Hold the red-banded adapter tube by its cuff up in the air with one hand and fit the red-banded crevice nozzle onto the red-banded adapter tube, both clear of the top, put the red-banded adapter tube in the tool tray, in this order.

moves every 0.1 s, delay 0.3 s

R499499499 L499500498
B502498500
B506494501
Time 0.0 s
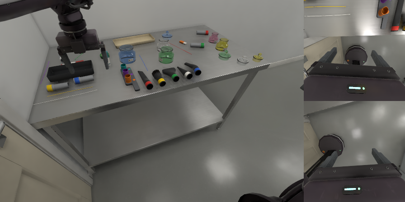C547 R614562316500600500597500523110e547482269 L443574355500600500597500523110e436509278

R500500499 B513489503
B520483504
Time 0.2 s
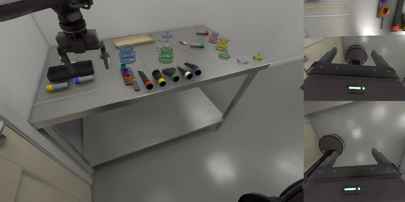C547 R614562316500600500597500523110e547482269 L443574355500600500597500523110e436509278

L501501501 B526478505
B531473506
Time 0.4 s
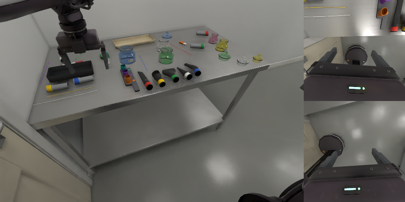C547 R614562317500600500597500523110e547482270 L443574355500600500597500523110e437509279

B536469507
B540466508
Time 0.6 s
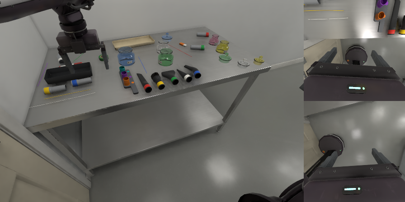C547 R614562317500600500597500523110e547482269 L443574356500600500597500523110e437509278

B543463509
B546460510
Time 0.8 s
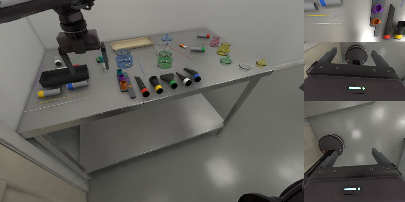C547 R614562317500600500597500523110e546482267 L443575355500600500597500523110e436509276

B549458510
B550458510
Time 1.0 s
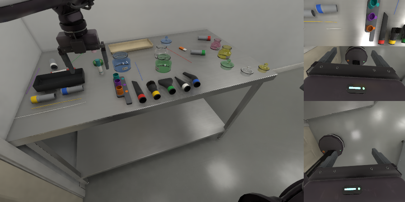C547 R614562317500600500597500523110e546482267 L443574355500600500597500523110e436509276

B550458510
B549458510
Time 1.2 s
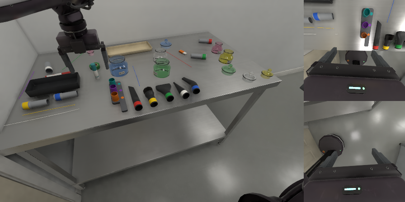C547 R614562316500600500597500523110e545482266 L443574355500600500597500523110e435509276

B548458509
B546460509
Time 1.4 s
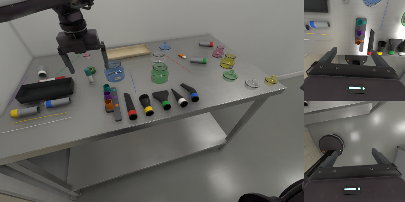C547 R614562316500600500597500523110e545482266 L443574355500600500597500523110e435509275

B542463508
B538467508
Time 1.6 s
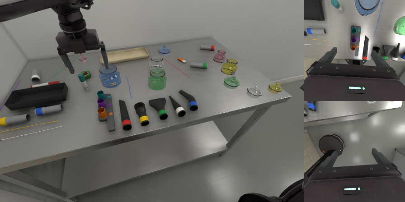C547 R613562316500600500597500523110e545482266 L443574355500600500597500523110e435509275

B534471507
B529475506
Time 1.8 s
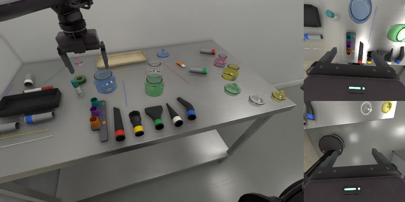C547 R613562316500600500597500523110e546482269 L443574355500600500597500523110e436509278

B524480505
B518485504
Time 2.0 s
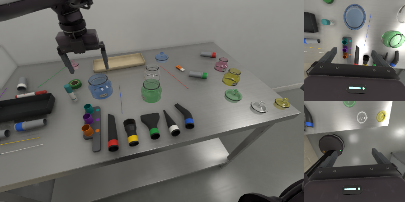C547 R613562316500600500597500523110e545482266 L443574355500600500597500523110e435509275

B512490502
B505495501
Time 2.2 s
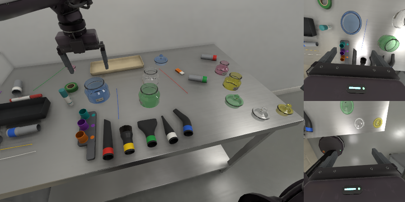C547 R613562316500600500597500523110e545482267 L443574354500600500597500523110e435508276

hold
hold
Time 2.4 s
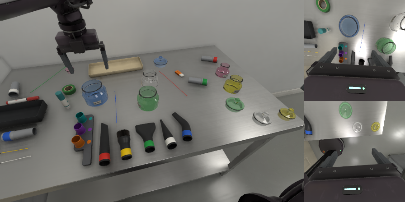C547 R613562316500600500597500523110e545482267 L443574354500600500597500523110e435508276

hold
hold
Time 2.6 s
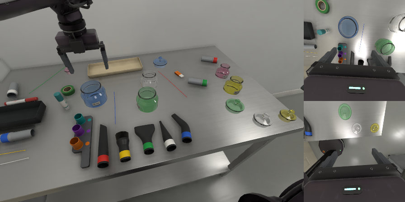C547 R613562315500600500597500523110e546482268 L443574354500600500597500523110e436508277

hold
hold
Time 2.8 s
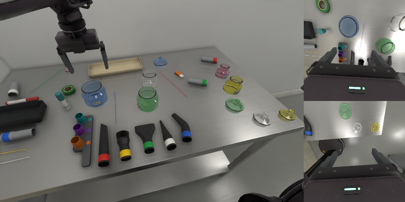C547 R613562316500600500597500523110e546482269 L443574355500600500597500523110e436509278

hold
hold
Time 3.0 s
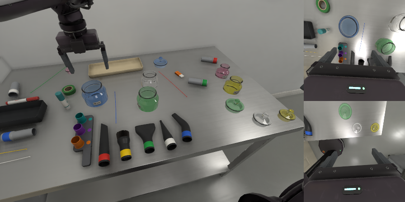C547 R614562316500600500597500523110e547482269 L443574355500600500597500523110e437509278

hold
L500501495499504500460
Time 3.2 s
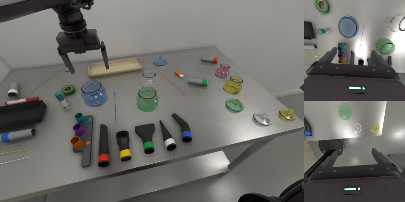C547 R614562316500600500597500523110e547482269 L443574355500600500597500523110e437509278

L501502492498510499460e500493495
L503504485497519498460e496488490
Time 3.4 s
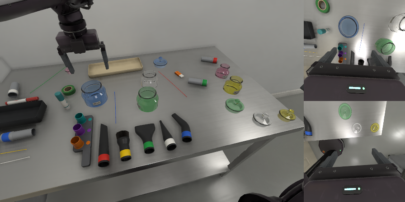C547 R614562316500600500597500523110e547482269 L443574355500600500597500523110e436509278

L503506478496527497500e494489490
L504507474495533496460e495490491
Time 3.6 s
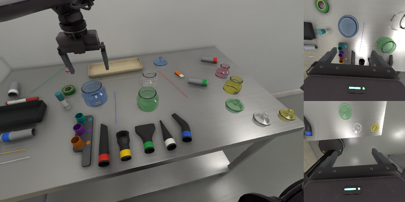C547 R614562316500600500597500523110e547482269 L444575354500600499598500518110e437509278

L505508472494538495466
L506509471493540493500
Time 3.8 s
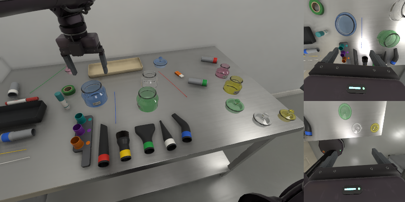C547 R613562316500600500597500523110e547482269 L444576350501600496600499500092e435505275

L506509471493539492500e496496495
L506508471495539491500e493498497
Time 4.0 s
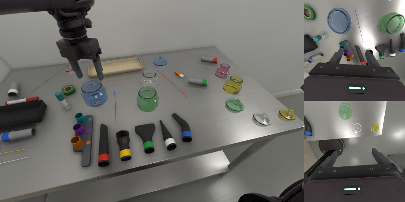C547 R614562316500600500597500523110e547482269 L446577345503600491596495474070e433502273

L506508471495539490500e493499497
L506508471495538489500e495500499
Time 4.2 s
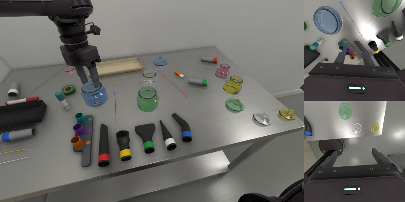C547 R614562316500600500597500523110e547482269 L447580339504599484583488446051e432500270

L506508471495538488500e495499498
L506508471495539486500e494500498
